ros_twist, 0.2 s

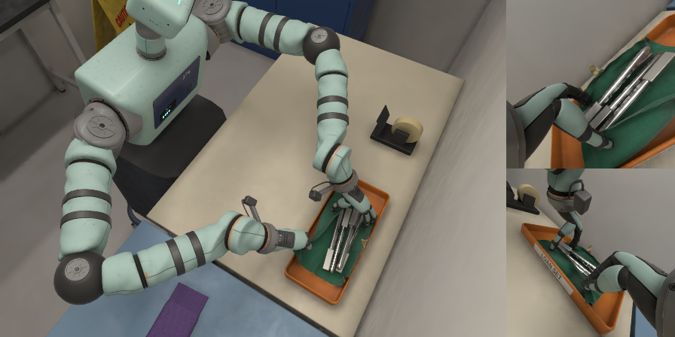R 584 -143 58, 13 34 -93, 91 32 25, 0, tips 9 40 104, 15 39 104, 1 43 108. L 658 -7 29, -4 -5 -100, -100 -7 4, 74, tips 12 4 104, 18 -83 105, 4 -83 106. Base. Camera 654 -457 883, -28 44 -85, 85 52 -1

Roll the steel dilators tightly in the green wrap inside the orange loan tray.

right_twist: {linear: {x: 0.000, y: 0.000, z: 0.000}, angular: {x: 0.00, y: 0.00, z: 0.00}}
right_gripper: {position: 0.000}
right_thumb: {thumb_x: 0.000, thumb_y: 0.000, thumb_z: 0.000}
right_index: {index_x: 0.000, index_y: 0.000, index_z: 0.000}
right_middle: {middle_x: 0.000, middle_y: 0.000, middle_z: 0.000}
left_twist: {linear: {x: 0.003, y: 0.003, z: -0.035}, angular: {x: 0.00, y: 0.00, z: 0.00}}
left_gripper: {position: 0.074}
left_thumb: {thumb_x: 0.000, thumb_y: 0.000, thumb_z: 0.000}
left_index: {index_x: 0.000, index_y: 0.000, index_z: 0.000}
left_middle: {middle_x: 0.000, middle_y: 0.000, middle_z: 0.000}
cmd_vel: {linear: {x: 0.000, y: 0.000}, angular: {z: 0.00}}
